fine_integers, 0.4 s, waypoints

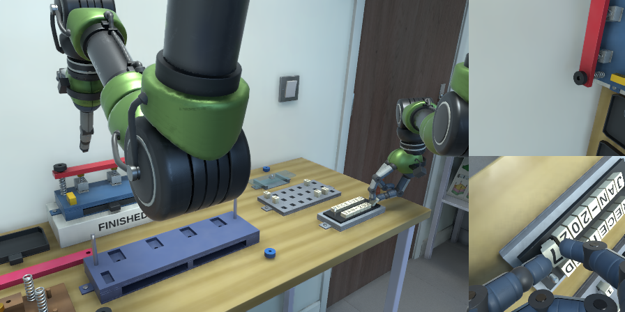R 366 -444 46, 27 45 -85, 41 74 53, 0, tips 0 -5 142, 12 18 146, -12 -22 98. L 636 221 303, 83 0 -55, -55 0 -83, 126, tips 0 75 145, 12 -74 147, -12 -74 147. Base. Camera -135 384 471, 77 -55 -34, -58 -82 2
36578,-44383,4620,7262,27870,7862,0,0,-450,14198,1151,1843,14630,-1152,-2162,9783,63598,22092,30271,-16221,16257,-8714,12610,0,7519,14543,1152,-7408,14653,-1151,-7408,14653,0,0,0

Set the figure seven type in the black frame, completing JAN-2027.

36926,-44111,4461,7994,29628,4997,0,0,8,13968,1151,976,14330,-1151,-2179,9821,63608,22089,30261,-16223,16258,-8715,12610,0,7519,14543,1151,-7410,14652,-1152,-7410,14652,-2,0,4
